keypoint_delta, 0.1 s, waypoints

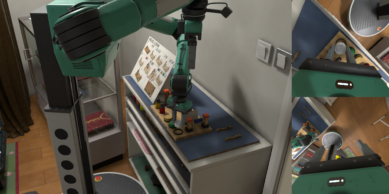R 132 353 876, 0 100 0, -14 0 -99, 110. L 137 817 1208, 0 100 -1, -80 0 60, 36. Base. Camera 911, -1 49 87, 100 2 0

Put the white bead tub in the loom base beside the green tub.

R500500499500501500500500500 L500511505503501498495501503 B500500500
